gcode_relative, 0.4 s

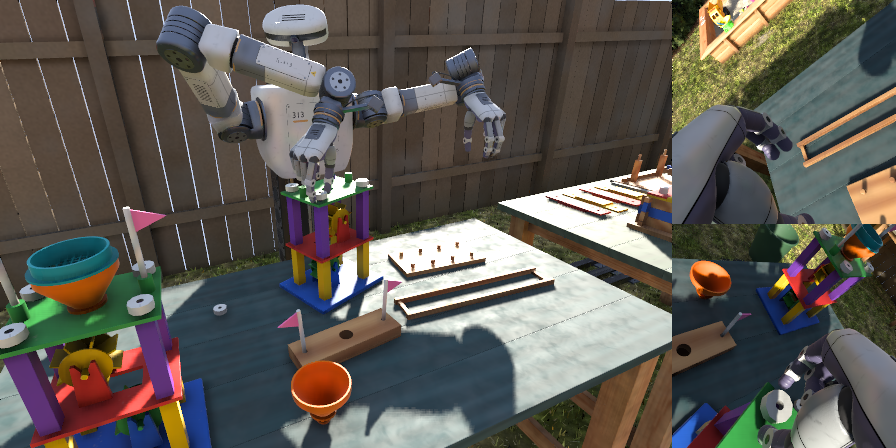R 521 -131 274, 0 0 -100, 58 -82 0, 24, tips 15 20 124, 15 73 126, 7 44 67, -10 42 59, -22 41 53. L 479 320 303, 0 0 -100, -100 0 0, 60, tips 15 -9 124, 24 -84 125, 6 -84 125, -10 -40 66, -22 -40 59. Base. Camera 1243 -389 529, -85 34 -40, 39 92 -4

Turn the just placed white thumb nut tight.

T1 G91 G1 X-0.3 Y0.5 Z-0.2 A0.3 B-0.1 C47.5 S23.1
T1 M100 (thumb) 0.4 1.0 0.0
T1 M100 (middle) 0.0 -0.3 4.8
T1 M100 (ring) 0.1 -0.4 3.2
T1 M100 (little) 0.0 -0.4 3.2
T2 G91 G1 X0.0 Y0.0 Z0.0 A0.0 B0.0 C0.0 S59.9
